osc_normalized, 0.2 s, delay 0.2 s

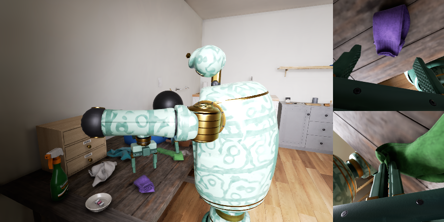R 361 -271 46, -38 56 -73, 40 -62 -68, 4. L 381 99 111, 0 -1 -100, -66 -75 1, 90. Base. Camera -47 774 539, 41 -89 -19, -91 -42 0

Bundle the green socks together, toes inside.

[0.024, -0.044, -0.036, 0.019, 0.015, 0.000, 0.92, 0.000, 0.000, 0.000, 0.000, 0.000, 0.000, -0.63, 0.000, 0.000, 0.000]
